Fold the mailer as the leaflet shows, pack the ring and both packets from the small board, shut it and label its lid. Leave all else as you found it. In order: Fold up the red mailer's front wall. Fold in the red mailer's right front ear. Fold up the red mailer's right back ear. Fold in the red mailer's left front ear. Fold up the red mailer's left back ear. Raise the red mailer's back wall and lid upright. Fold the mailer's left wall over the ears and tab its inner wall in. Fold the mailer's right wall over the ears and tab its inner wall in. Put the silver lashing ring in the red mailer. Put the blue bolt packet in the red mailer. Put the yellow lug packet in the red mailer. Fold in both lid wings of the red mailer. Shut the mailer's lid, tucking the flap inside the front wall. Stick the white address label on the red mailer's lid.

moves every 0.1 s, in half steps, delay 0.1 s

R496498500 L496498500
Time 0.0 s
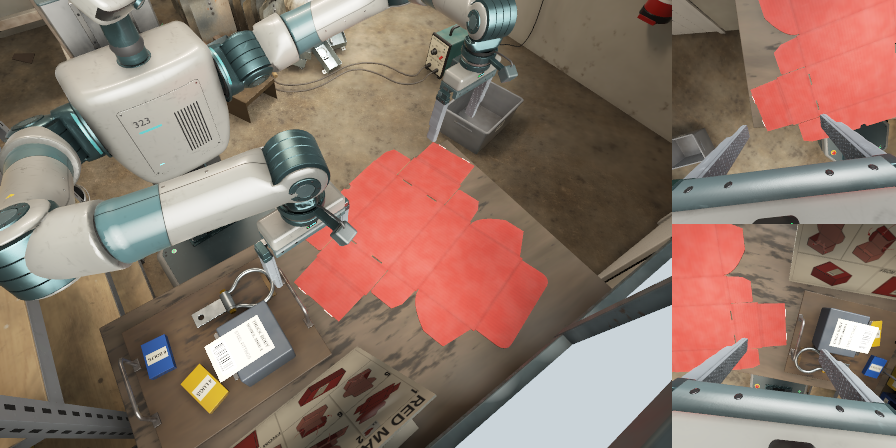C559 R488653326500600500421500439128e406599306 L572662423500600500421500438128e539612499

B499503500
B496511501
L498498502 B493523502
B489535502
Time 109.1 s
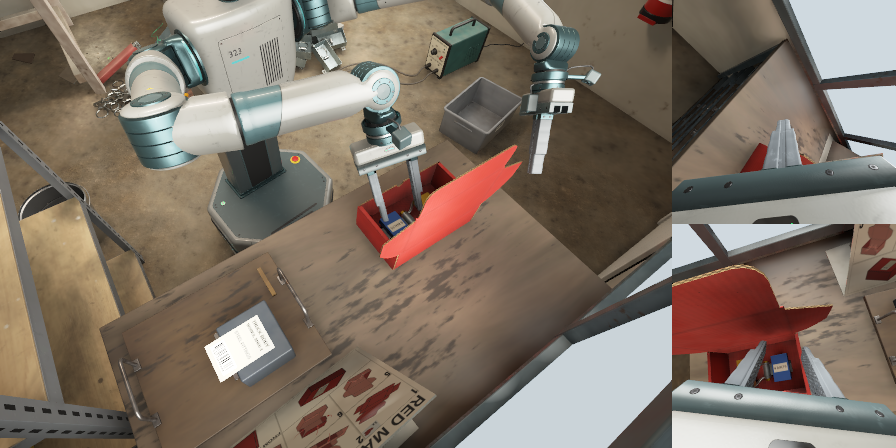C559 R534658355531588465407521470063e433600357 L614661385498570429498429430000e587614514

R441472436470424497500
R441474436470426497500 L492498501
R446482433470426497500e381536463 L474498501
R459496436470426497500e394542469 L458498501
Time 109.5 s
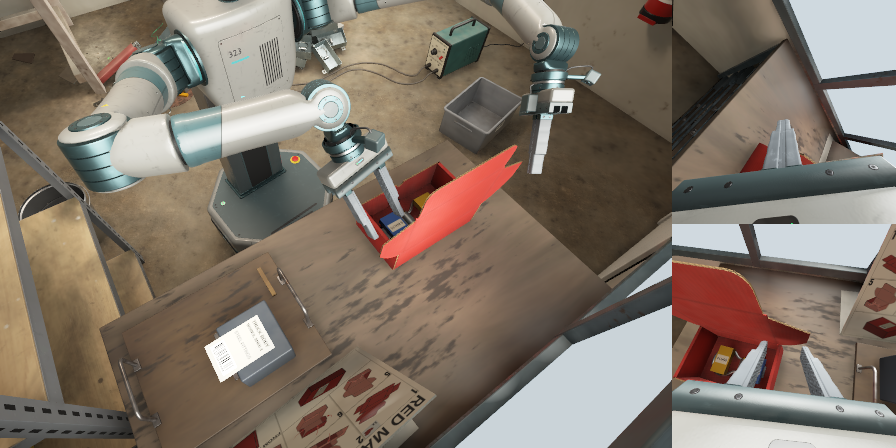C559 R525654345547582467428513432060e413603349 L613661385498571429498429430000e587614514

R495524450472434497500 L458496501
R527550469475444497500
R537548486484464498500
R526532495492480499500
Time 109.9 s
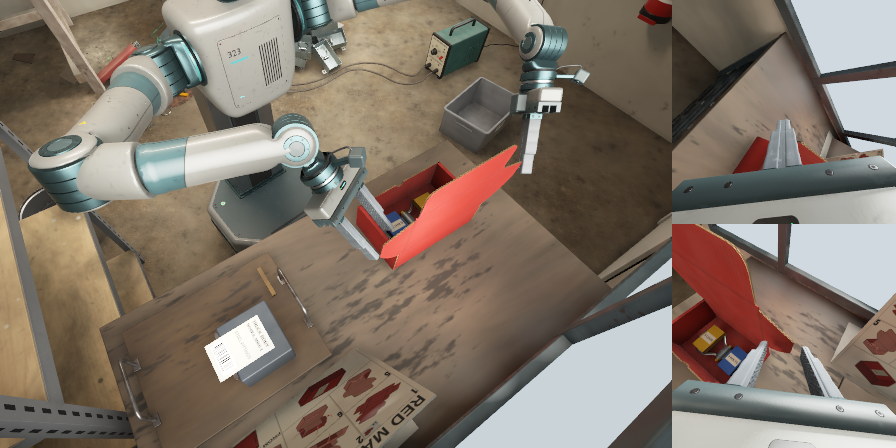C559 R524658337559577474458502409060e400610345 L608661385498570429498429430000e586612515

hold
hold
hold
hold
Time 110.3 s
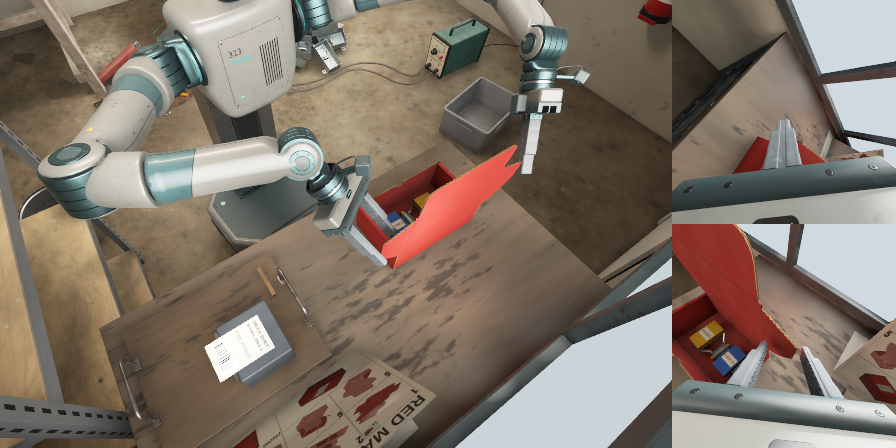C559 R526660337560576476463500407060e401613344 L608661385498570429498429430000e586612516

hold
hold
R500498502
hold
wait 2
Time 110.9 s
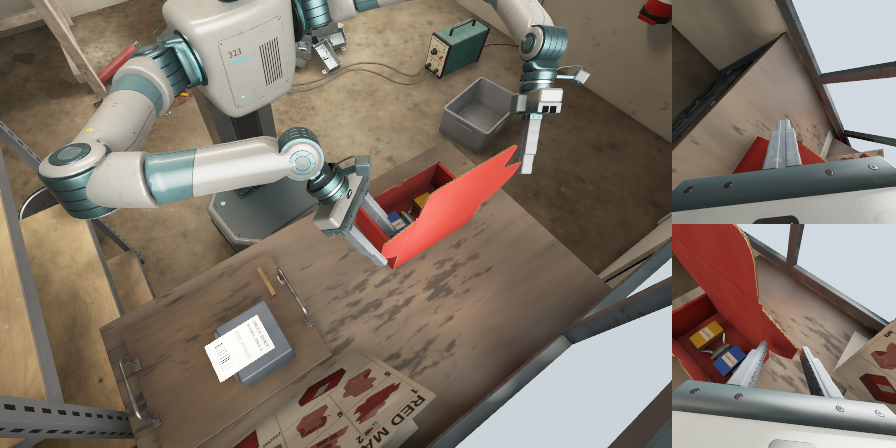C559 R527661337560576476463500407060e401613344 L608661385498571429498429429000e586612515

R498498500
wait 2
R504498514 L487498489
R509498525500502502497 L476498483
R507498529500504502500 L470498487500496500500
R501500526500510502495 L472498501500492500500e494478499
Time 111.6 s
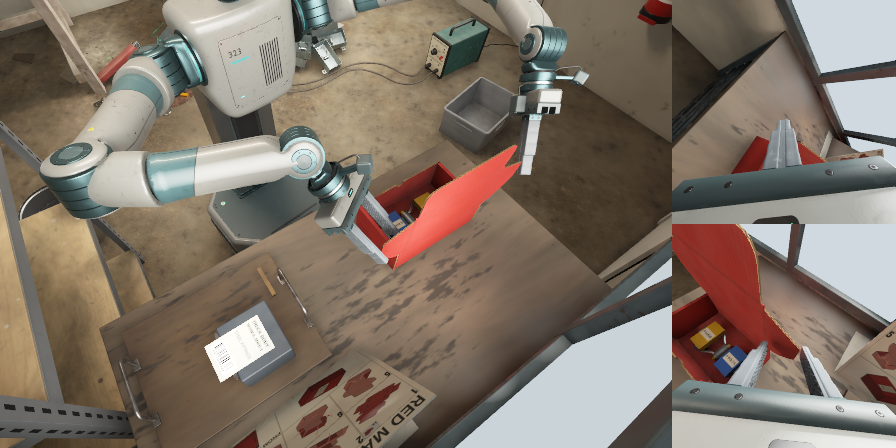C559 R528661338560576476462500407057e402613344 L607661384498571429498429430000e586612515

R493500527500516500500 L472498519500486500500
R492502533500522498492 L463500530500480500500
R488504542500528498500 L456502537500474500500e488460534
R487508548500534498488 L444504540500468500500e490466533
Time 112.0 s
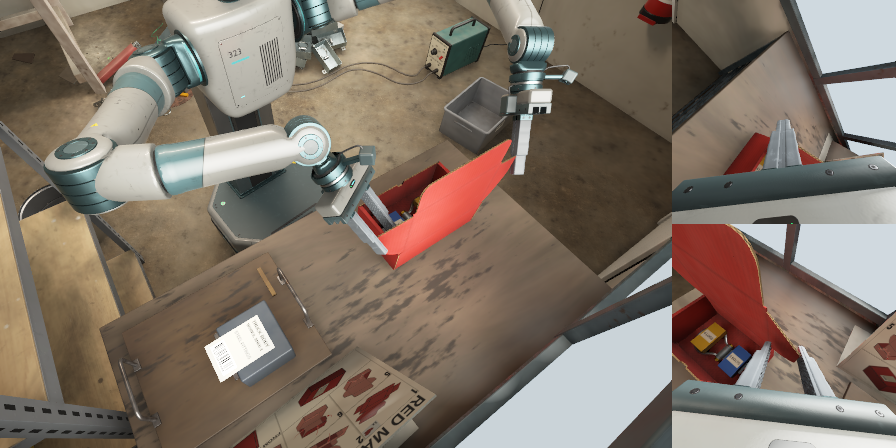C559 R527661342557577471455500411046e405611345 L603661386503571429503429429000e585607517

R490512551502538500500 L436506537500464500500e493480527
R494512553502540500486 L429510532500462500500e495484511
R502514552500544500500 L424512520500460500500
R509514549500544500487 L420512509500460500500e492482463
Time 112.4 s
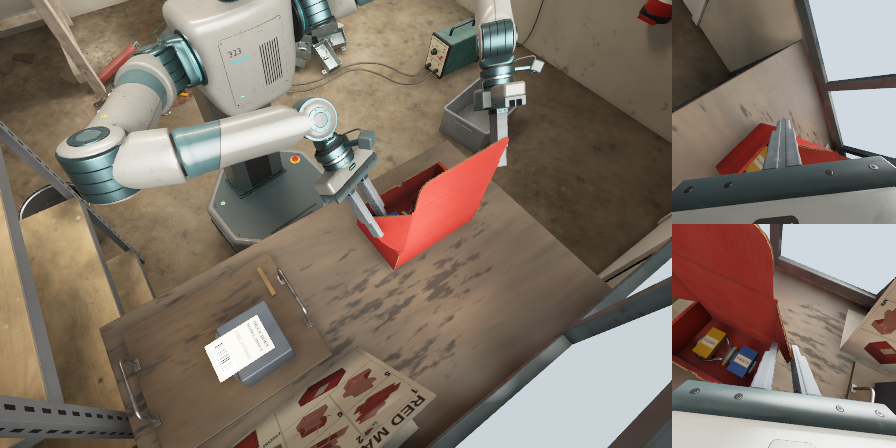C559 R525662349551577460438500421021e411607347 L595662392516571431516429431000e584603523

R519516546500546500500 L421512493500462500500e491484439
R522516538500544500500 L426512482500466500500e494496426
R519510526500532498500 L448508482500476500500e495502438
L468506487
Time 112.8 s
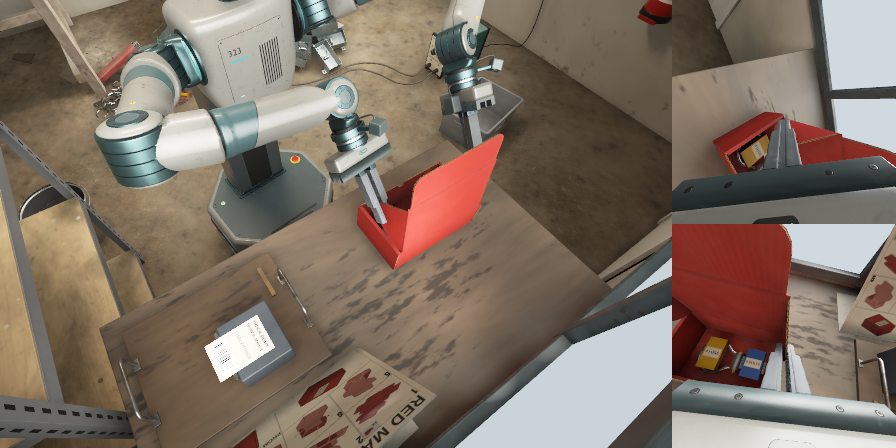C559 R528665357539577449421500439007e426604352 L583664393530571436530429436000e582600517

R501500506
R496496504500502500493
hold
hold
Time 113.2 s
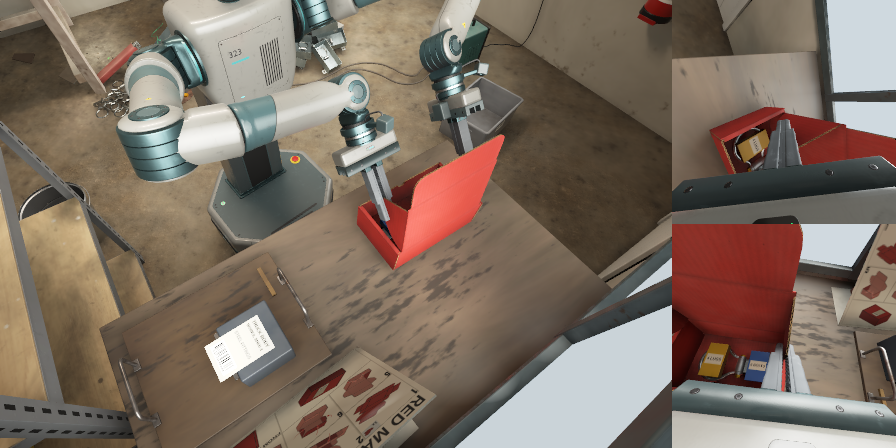C559 R529666358535576446416500445002e431603355 L579665391534571438534429438000e582600512

hold
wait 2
R492508505487498491500 L491510509
R487518511474498483500 L486524518e513528505
R485526514463498476500 L481536524e519546508
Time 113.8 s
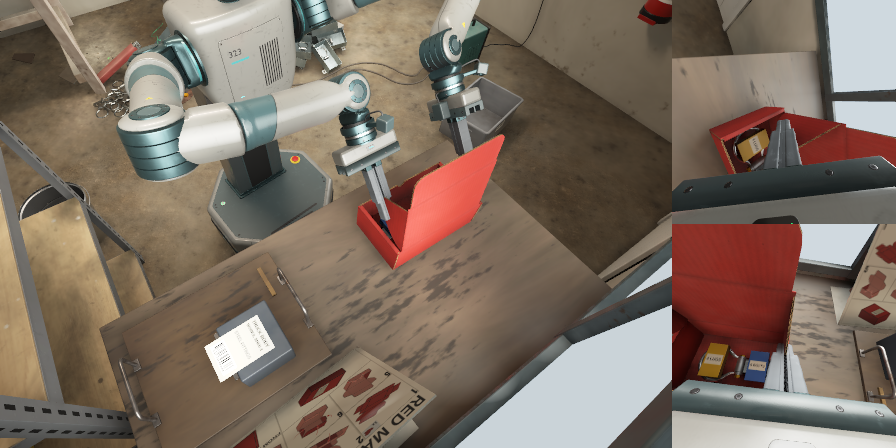C559 R529666358535576445416500446002e431603355 L579665391534571438533429438000e582600512

R486530516461500474500 L481542524
R488532515461500474500 L482544522
R490532515463500476500 L486542520e515544504
R493524511474500483500 L489530513e510534501
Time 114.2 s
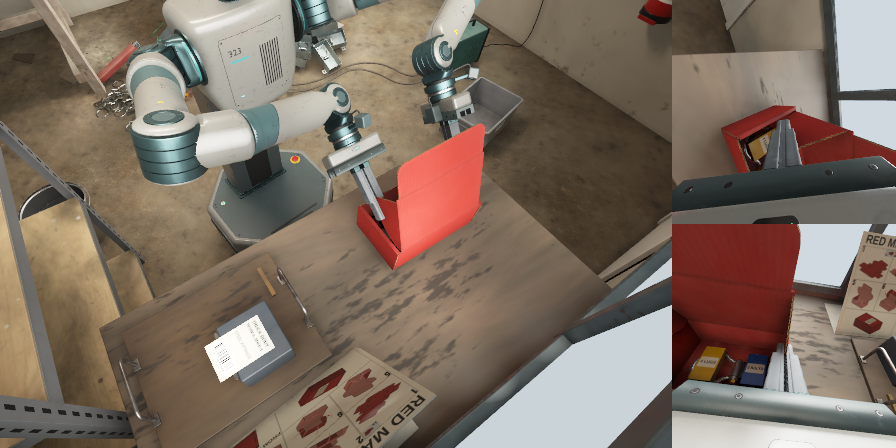C559 R527670361545555430416500445002e435607355 L576671395534571438534429438000e585607514

Le508526501
L494506503
hold
hold
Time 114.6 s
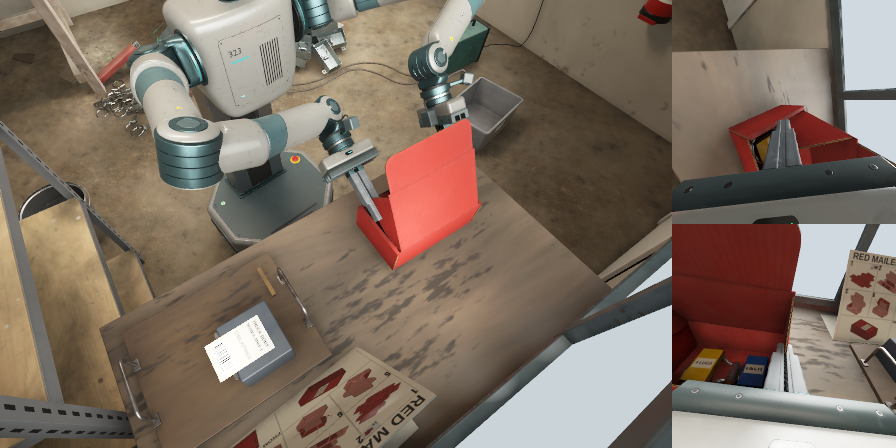C559 R526673362549543424416500446002e440611356 L576675396534571438534429438000e586611515

hold
L522464502511500507500
L547428503522498514510
L558388494530496519507
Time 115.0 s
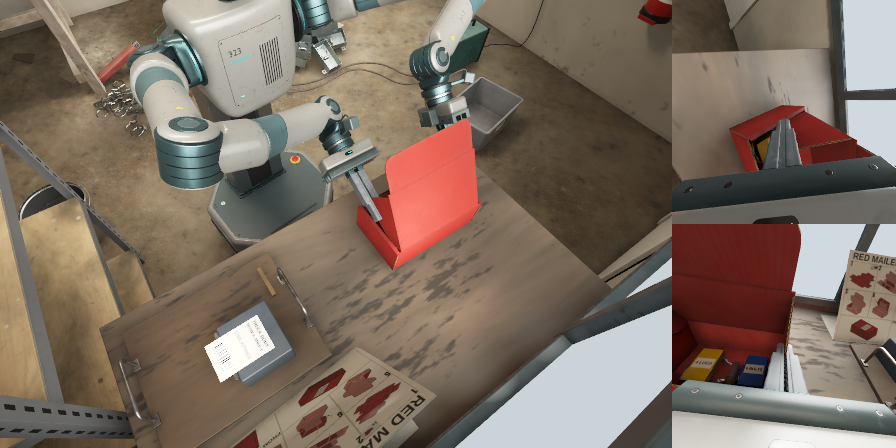C559 R526673362549543424416500446002e440611356 L577674397533573440535431436000e586611515

L550374482532496521519e465420454
L537370470534496520500
L526370461534496520518
L503374451534498520500
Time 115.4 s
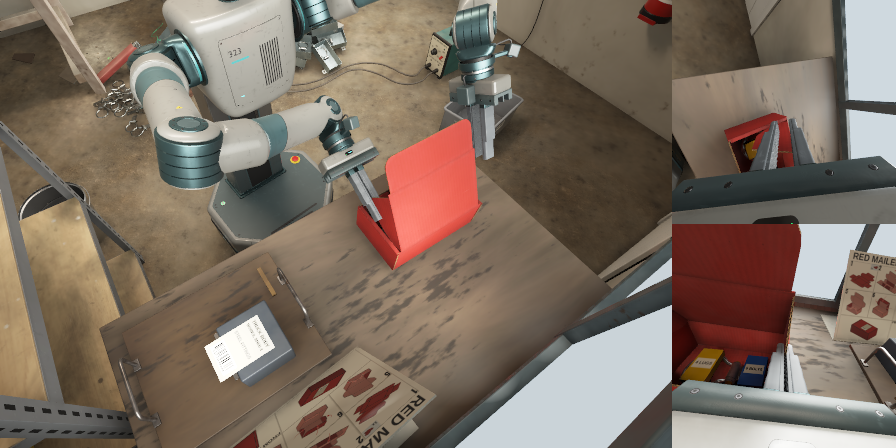C559 R526673362549543424416500446002e440611356 L586655394526586455543448426031e581599510

L478384442534498520515
L440412432534496520500e416454338
L407444426534496520515e405468329
L385472424534496520500e394484327
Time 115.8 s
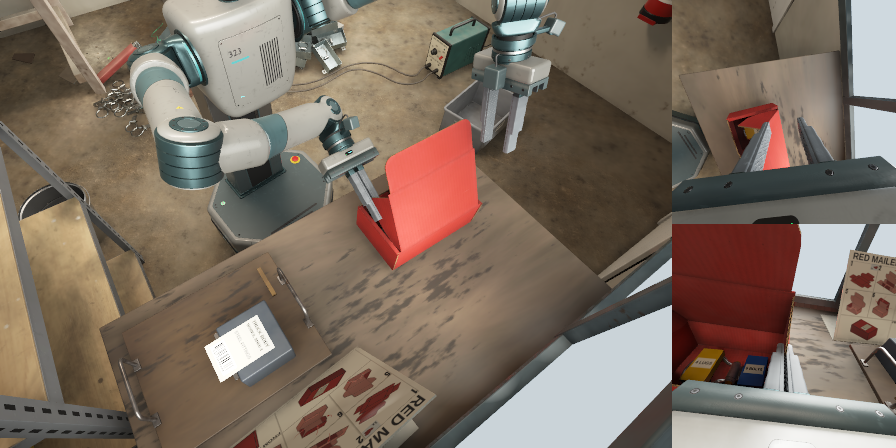C559 R526673362549543424416500446002e440611356 L582637384515595473549469418061e571590489

L375486425534496520507e384502326
L373492427534496518500e374518329
R498502502 L375494429530496517500e363530332
L374496429521498512500
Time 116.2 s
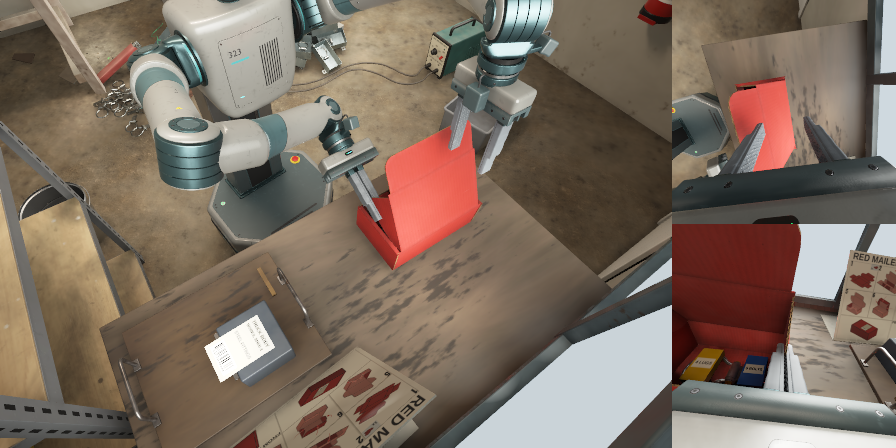C559 R526673362549543424416500446002e440611356 L563635372504600493553492416070e554588463

L374498435
L398504465
R498502502 L428514504
L457528531
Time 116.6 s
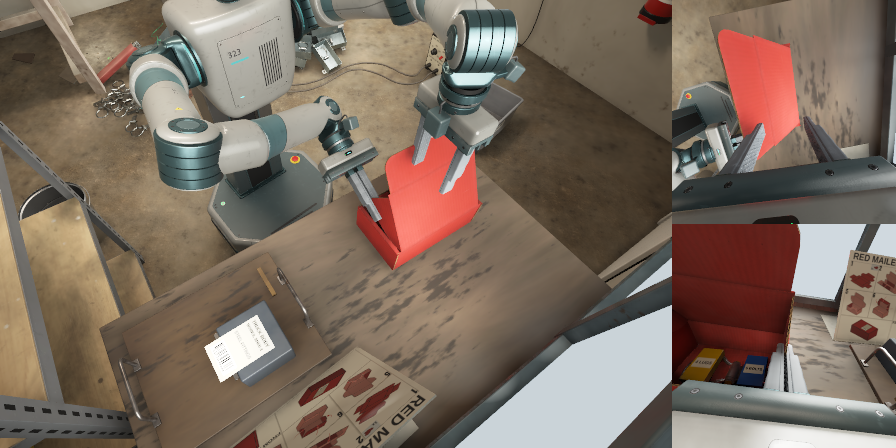C559 R526673362550543424416500445002e440611356 L544635362500600500554500416070e535591444

R500502502502500502500 L471538543e556490548
L476548541
L480558534
L483564530
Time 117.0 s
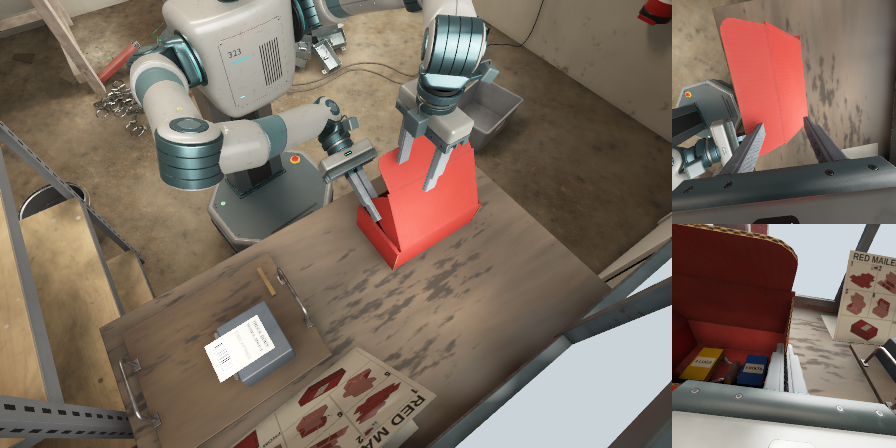C559 R526674362550542424416500445002e440611356 L539641368500600500554500416070e543589451

L487568524
L493566513
L500564502
R500496500 L504550496
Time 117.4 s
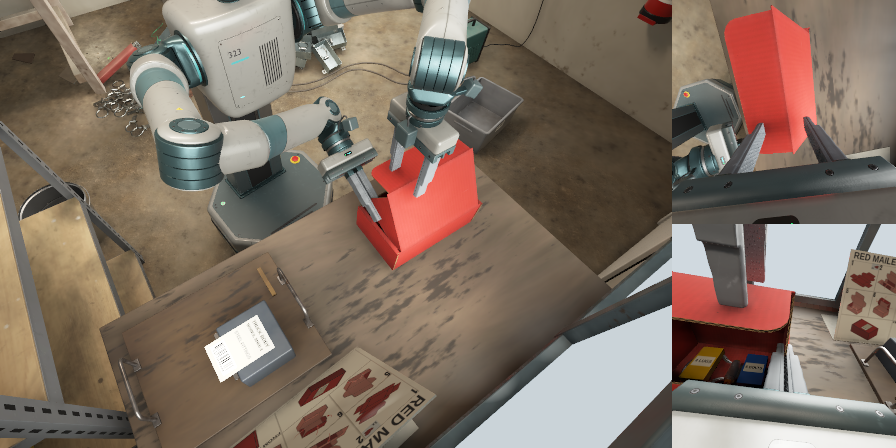C559 R526674362549543424416500445002e440611356 L537650371500600500554500416070e549591455

hold
hold
hold
hold
